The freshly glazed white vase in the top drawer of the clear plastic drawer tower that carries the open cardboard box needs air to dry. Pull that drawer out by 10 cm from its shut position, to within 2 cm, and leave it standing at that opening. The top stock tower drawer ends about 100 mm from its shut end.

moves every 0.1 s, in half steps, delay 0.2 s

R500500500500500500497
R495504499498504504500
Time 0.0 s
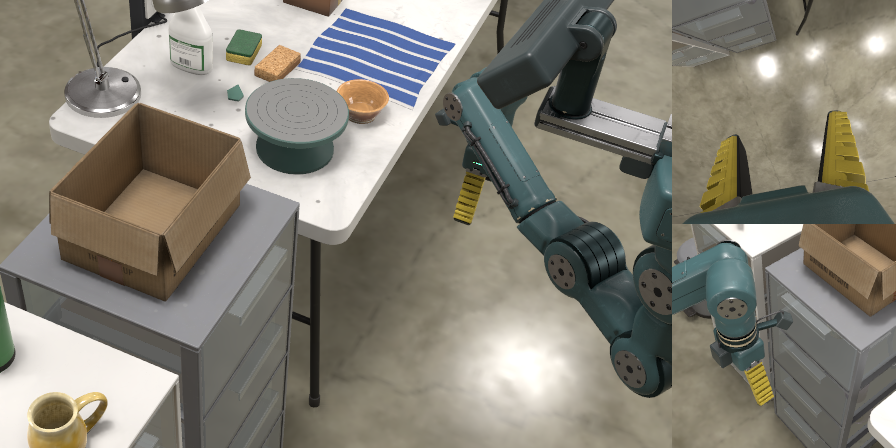C545 R582795564500600500541500591092e608760498

R484510496496508509492
R473518493494514517500
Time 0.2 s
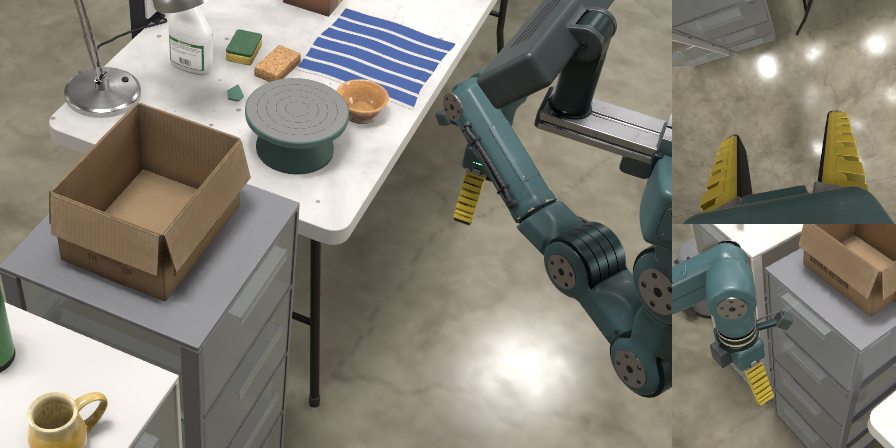C545 R581795564500600500541500591090e608760498

R462526487491518524495
R458530488490520529500
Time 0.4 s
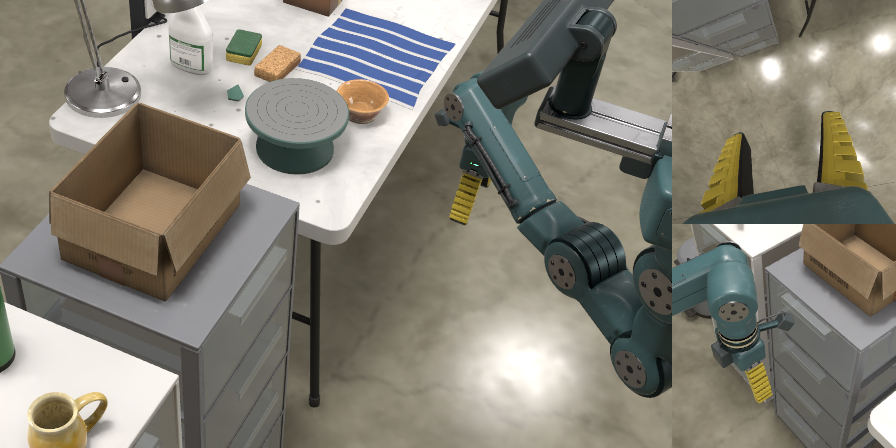C545 R579796563495600498544504590084e608760498

R456530489490522529495
R456528489490522529500
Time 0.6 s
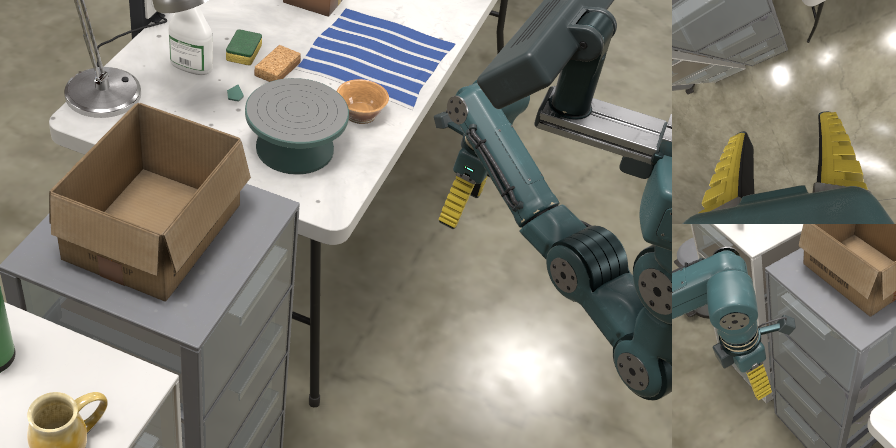C545 R575799562486599495550511586080e609761497

R456528489490522529494
R456528489490522529500
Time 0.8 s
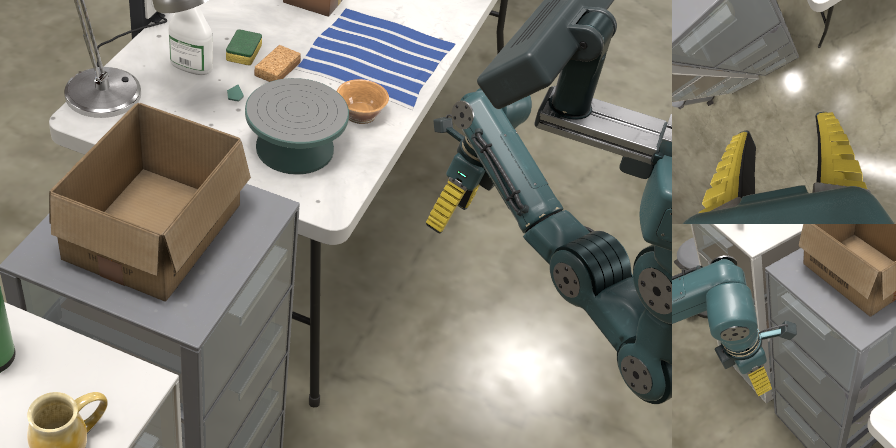C545 R570803561475596493555520581075e611763497

R456528489491520528495
R456526489491520528500
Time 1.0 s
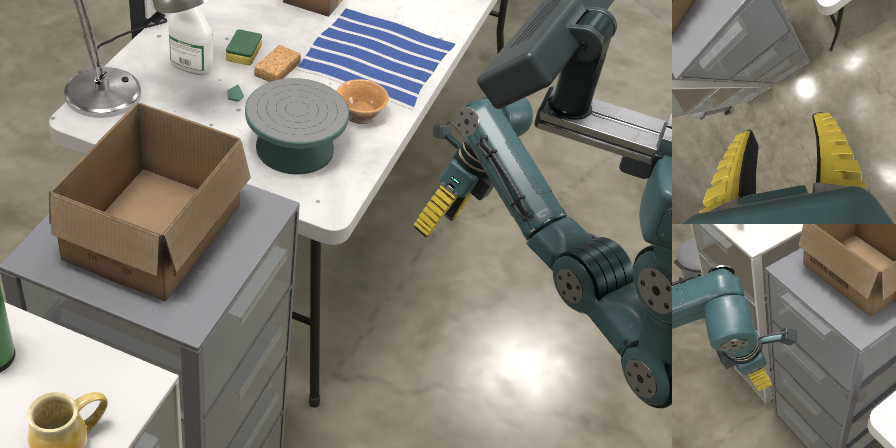C545 R565806560464593492559530575070e612764495

R458528488490522529494
R458528488490522529500
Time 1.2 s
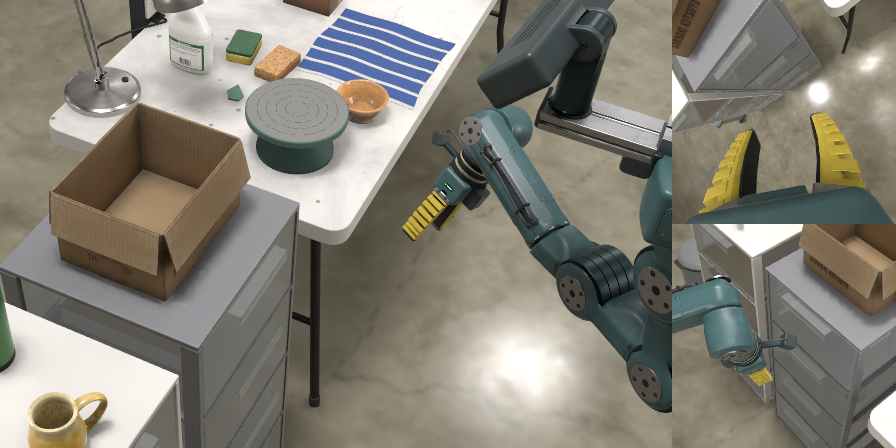C545 R560809558454588492561538569066e613766494

R456528489490522529495
R456526489490522529500
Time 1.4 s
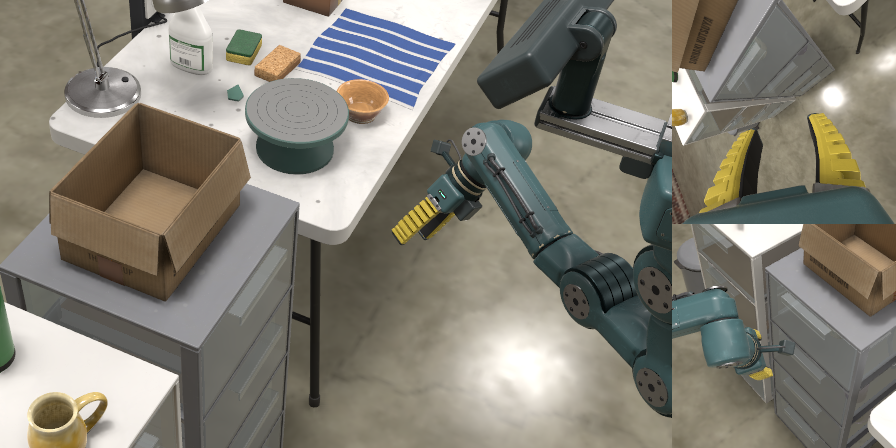C545 R556812557444583492562548562061e615768491

R457528490488522528500
R459530489491522528500
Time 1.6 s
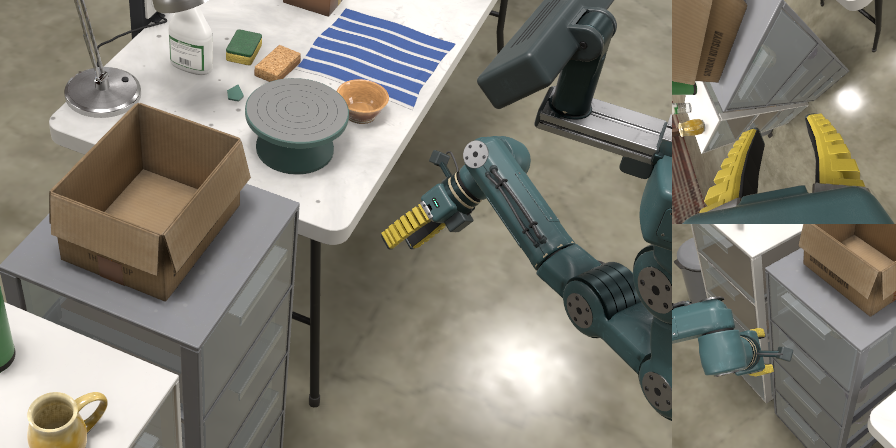C545 R552814556437578493561555557057e616770489

R456528489491522528500
R457528486490522529500
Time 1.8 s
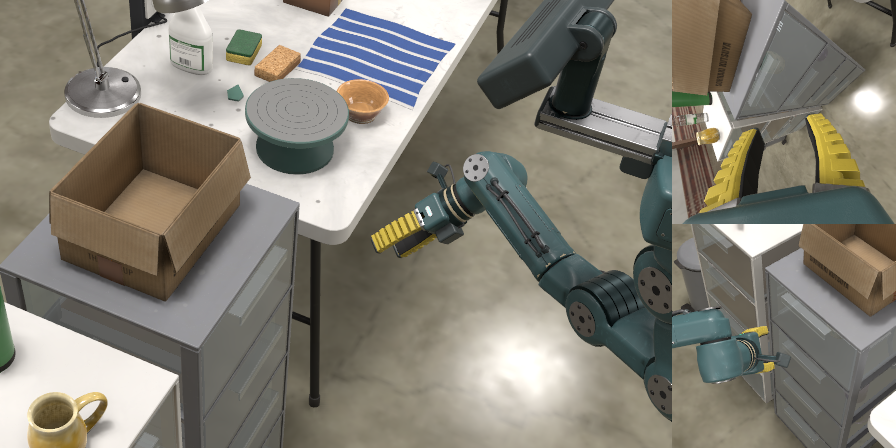C545 R546818555427569496559565547057e617772487

R456528489490520529500
R459528489490520529500
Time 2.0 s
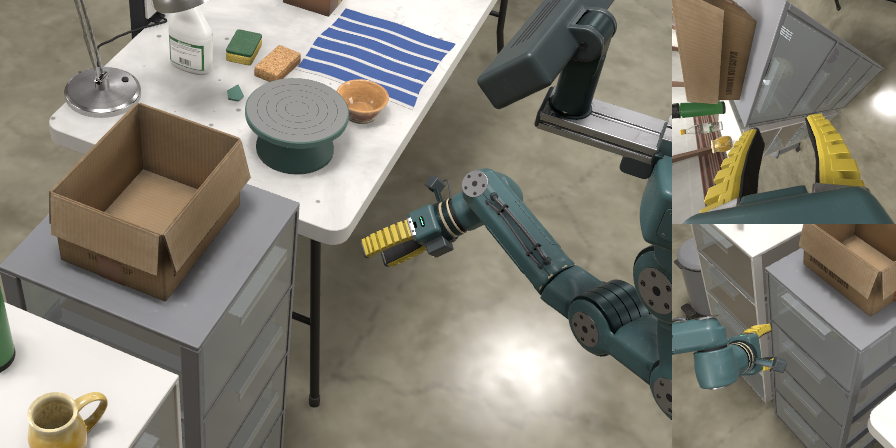C545 R542821553420561500556573540057e618775485

R459528489491522528500
R458528488491522528500
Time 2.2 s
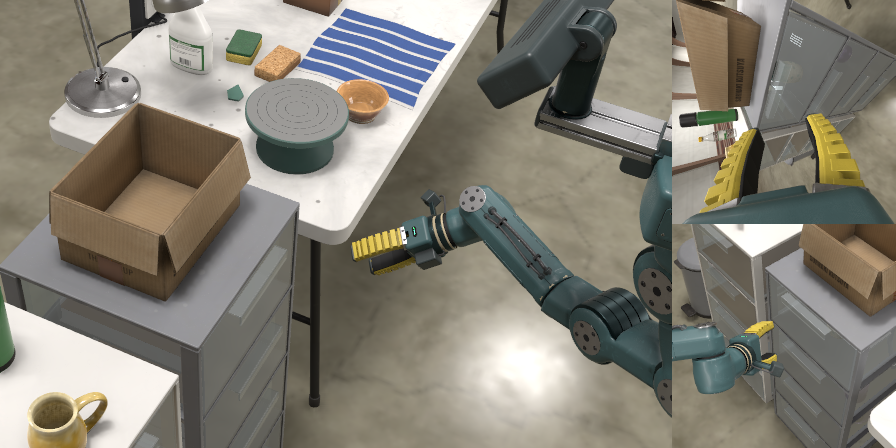C545 R538823553416554503551578535057e619777483

R458530488491522528500
R457528490491522528500
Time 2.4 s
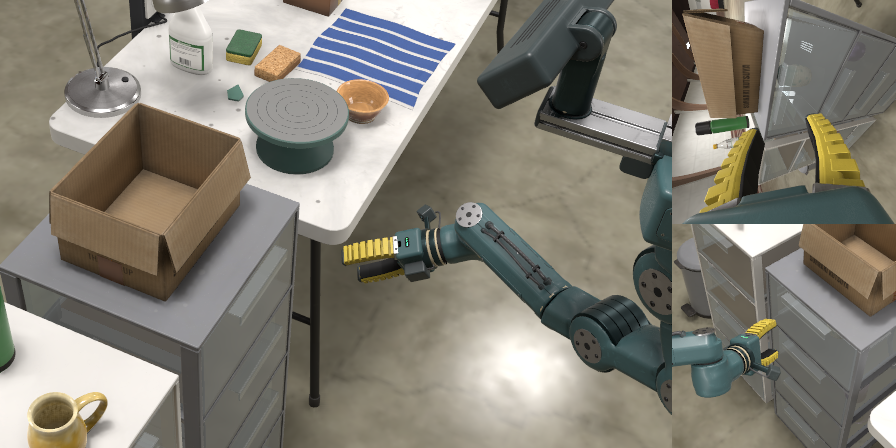C545 R532826551410543510544586526057e619779482

R457528490490522529500
R459528489490522529500
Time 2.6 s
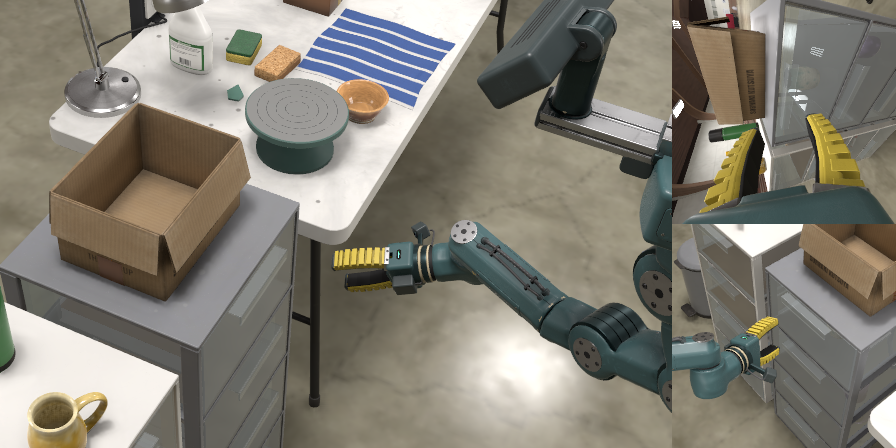C545 R528830550407534516536591519057e619782480

R459528489490522527500
R458528488490522527500
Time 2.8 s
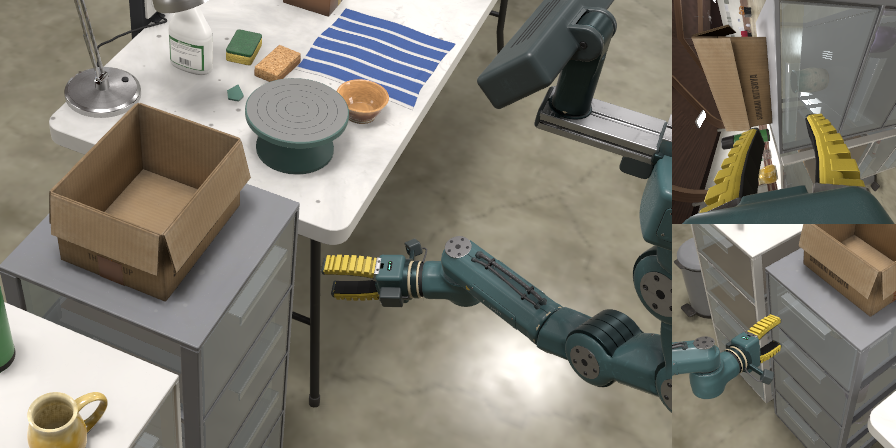C545 R523832549406524522527595513057e619786480

R458528488491520528500
R463526489492518526500
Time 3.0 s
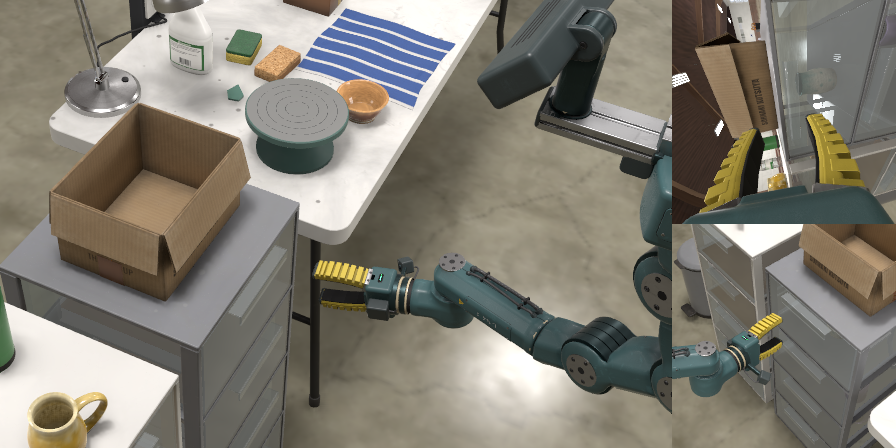C545 R519835548406516529519598507057e618790480

R473518493495514519500
R484510496497508511500
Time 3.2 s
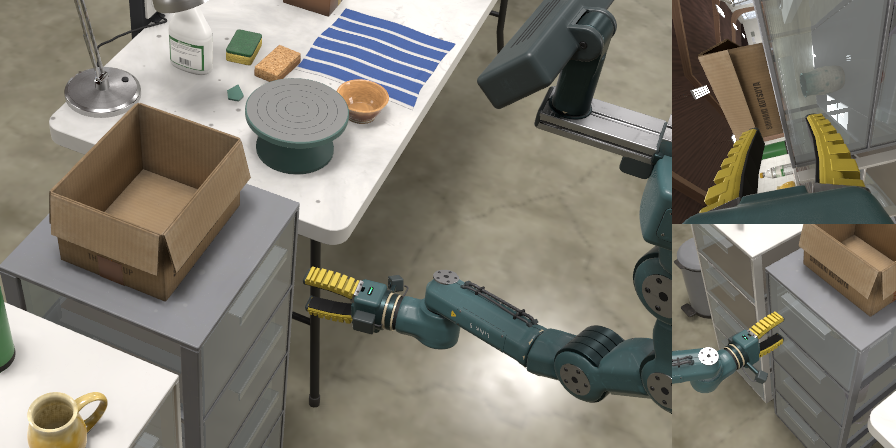C545 R515839547407507536509600502057e617795480

R495504499498504504500
hold
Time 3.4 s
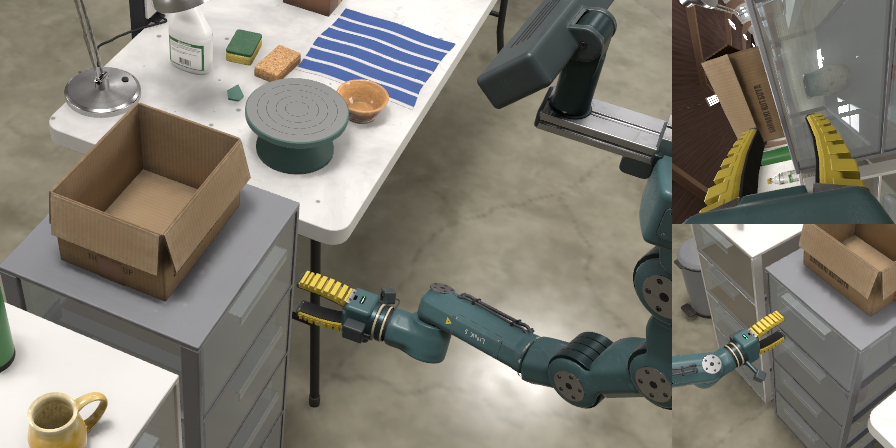C545 R512840546409502540503600500057e616800481

hold
R495502503
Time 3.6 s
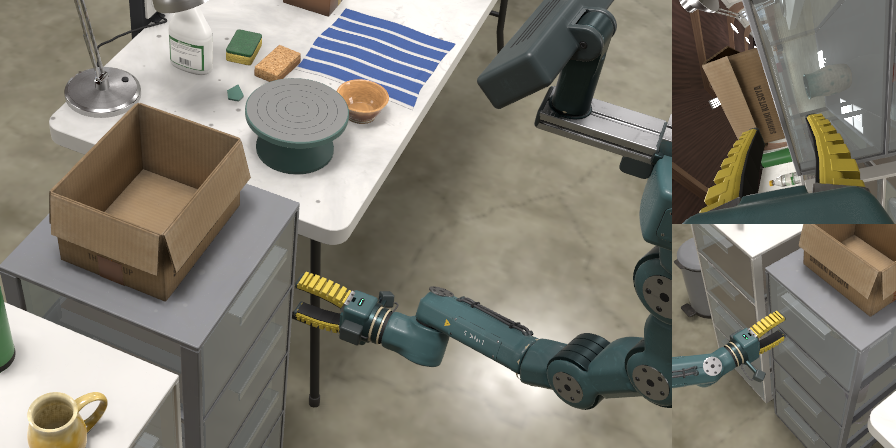C545 R512840546409502542502600499057e616801481

R476506510
R454510520
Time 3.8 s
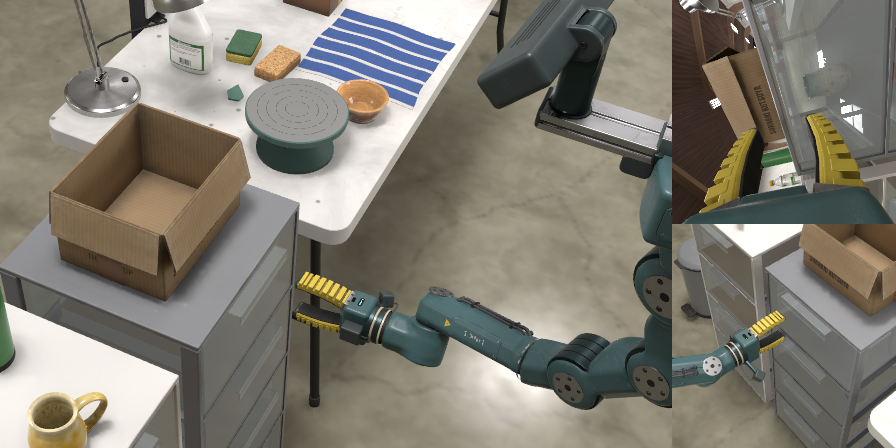C545 R512841546409502541502600499057e616801481

R439512527
R437512528
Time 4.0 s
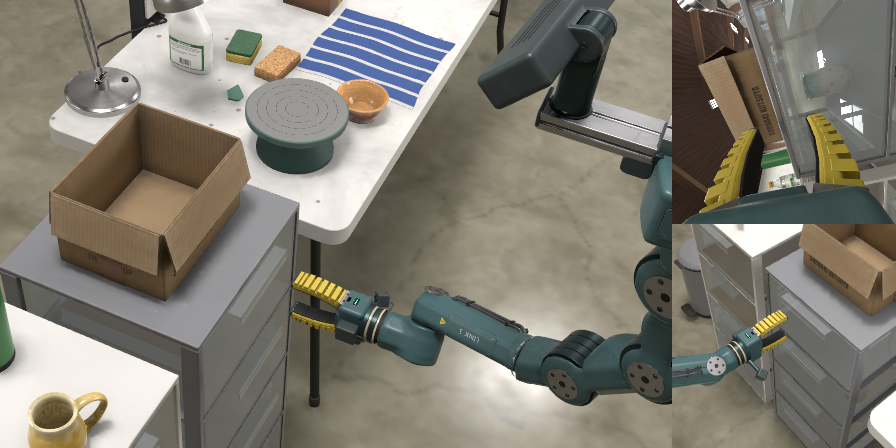C545 R510841547409502541502600499057e614801483

R446510523
R457506518
